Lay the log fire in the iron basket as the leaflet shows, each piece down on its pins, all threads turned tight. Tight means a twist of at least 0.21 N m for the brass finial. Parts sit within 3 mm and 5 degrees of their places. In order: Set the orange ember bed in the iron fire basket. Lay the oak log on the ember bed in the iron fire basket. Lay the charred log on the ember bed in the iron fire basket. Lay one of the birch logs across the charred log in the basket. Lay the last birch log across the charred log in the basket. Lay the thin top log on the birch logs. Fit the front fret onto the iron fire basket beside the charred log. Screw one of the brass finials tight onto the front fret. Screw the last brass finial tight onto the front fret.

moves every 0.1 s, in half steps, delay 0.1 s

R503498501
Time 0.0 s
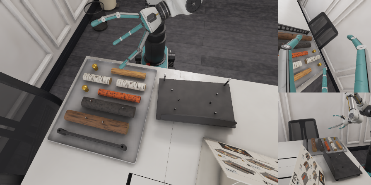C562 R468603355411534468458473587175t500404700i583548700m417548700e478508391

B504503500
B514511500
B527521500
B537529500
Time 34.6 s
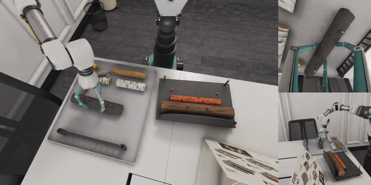C562 R438664321492596475472473408072t500468701i539527699m460526699e393563406

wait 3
R503494501
hold
hold
R503478501
R505458503
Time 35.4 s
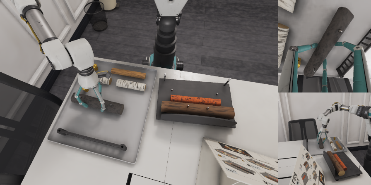C562 R438664321492596474472473408072t500466701i539524699m460524699e393563406

R516430503
R533410506
R563402507
R593406508500498500500
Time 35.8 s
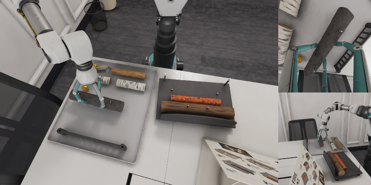C562 R442652322492596474472473408072t500466701i539524699m460523699e393560407

R617420511e531452440
R632436513502496499500e541448424
R641452514e550450413
R645464515502494499500e560454405
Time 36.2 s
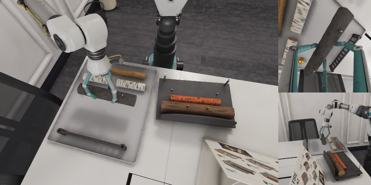C562 R458642323492596474474473407072t500466701i539524699m460523699e397554399

R647474514500494500500e566458404
R649480513500494500500e577458400
R650486515500494500500e584466400
R650490515499492498500e593470403
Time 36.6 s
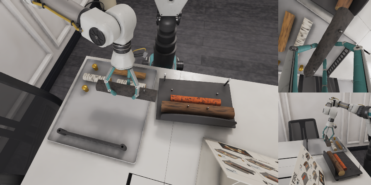C562 R480638324493596474476473407072t500465701i539524699m460523699e407547383

R650494515499492498500e602478405
R650496515499492498500e606480410
R650498515500492500500e613480414
R650500515500492500500e623484419
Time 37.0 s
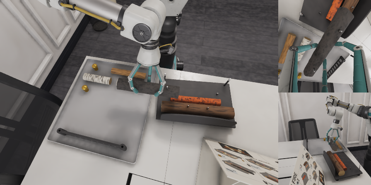C562 R503638326494596474480473406072t500465701i539524699m460523699e424542367

R650504515
R650506515499494498500
R648510516
R646514517499494498500
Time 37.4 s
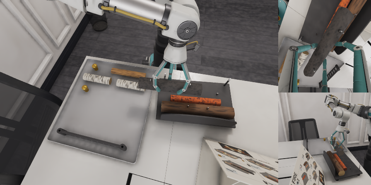C562 R526639327495596474483474405072t500465701i539524699m460523699e444539354

R641522516e633514456
R633530515
R609538512
R581542510
